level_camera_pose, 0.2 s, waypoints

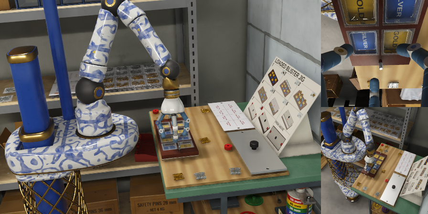R 9 679 1329, 1 99 -17, 90 -8 -43, 76, tips 0 -45 147, 40 23 146, -39 23 147. Base. Camera 766, -3 39 92, 100 6 0
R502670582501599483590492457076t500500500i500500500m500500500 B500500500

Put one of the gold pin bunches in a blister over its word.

R523669595498600493581497442064t500507500i494497500m506496500
